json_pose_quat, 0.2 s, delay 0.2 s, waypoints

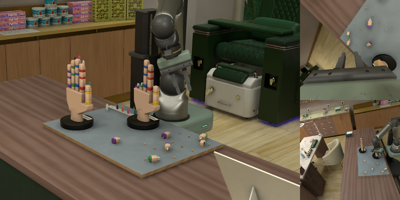R 402 -332 199, 26 24 -94, -66 -67 -35, 27. Base. Camera 1485 -1541 670, -68 66 -30, 69 72 3
{"arm": {"position": [0.402, -0.332, 0.199], "rotation": [0.161, -0.910, 0.374, -0.075], "gripper": 0.027}, "base": [0.000, 0.000, 0.000]}

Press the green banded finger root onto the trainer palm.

{"arm": {"position": [0.433, -0.312, 0.159], "rotation": [0.190, -0.879, 0.435, 0.050]}}
